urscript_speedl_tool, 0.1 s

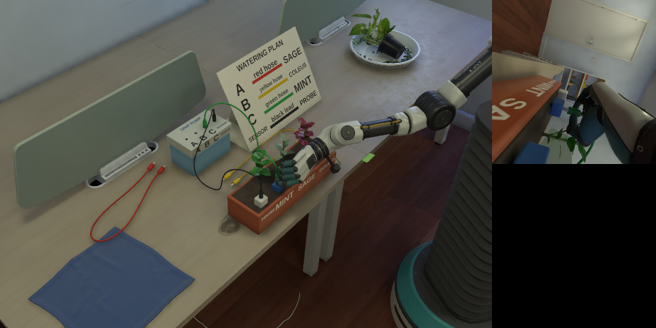R 79 1157 1202, -93 36 3, -7 -11 -99, 3, tips 17 34 106, 18 58 108, 6 45 63, -10 43 56, -22 41 51. Base. Camera 1296, 0 68 74, 100 0 0

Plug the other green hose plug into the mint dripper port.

speedl(in_tool([0.000, 0.000, 0.000, 0.00, 0.00, 0.00]), a=5)
rq_move(255)
set_thumb([-0.002, 0.011, -0.010])
set_index([0.000, -0.010, -0.010])
set_middle([0.000, 0.000, 0.000])
set_ring([0.000, 0.000, 0.000])
set_little([0.000, 0.000, 0.000])
set_base([0.000, 0.000, 0.00])
